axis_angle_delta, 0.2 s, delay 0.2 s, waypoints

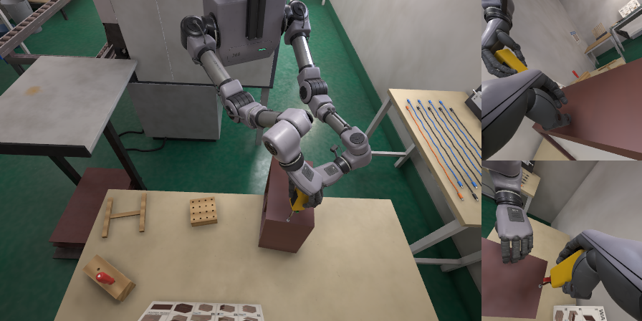R 714 -120 1215, 1 -4 -100, 75 66 -2, 31, tips -8 21 120, 22 62 123, 5 72 125, -14 80 122, -32 66 109. L 650 -26 1083, 2 -47 -88, -2 88 -47, 19, tips 14 -28 125, 22 -62 125, 5 -62 125, -12 -63 122, -32 -64 110. Base. Camera 970 -461 1855, -55 27 -79, 41 91 3

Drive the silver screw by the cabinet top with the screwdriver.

right position: -0.1 0.0 2.0; rotation: -0.37 -0.32 -0.87 0.9; gripper: 1.5; thumb: 2.5 5.6 -2.7; index: -0.2 -2.3 -1.1; middle: 0.0 -1.9 -0.7; ring: 0.1 -0.9 -0.1; little: 0.0 0.0 0.0
left position: -0.1 0.3 -0.4; rotation: 0.09 0.67 0.74 0.8; gripper: 3.9; thumb: -0.3 1.9 0.2; index: 0.0 0.0 0.1; middle: 0.0 0.0 0.0; ring: 0.0 0.0 0.0; little: 0.0 0.0 0.0
base: 0.0 0.0 0.0
